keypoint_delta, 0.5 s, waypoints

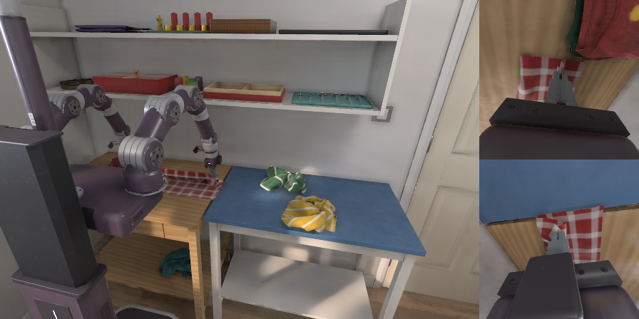R -123 642 1201, 7 98 20, -22 21 -95, 2. L -587 656 1323, 2 98 19, 23 -19 95, 3. Base. Camera 1537, 0 42 91, 100 -1 0

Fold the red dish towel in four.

R497527482490507469492501477 L495522487497506476494501467
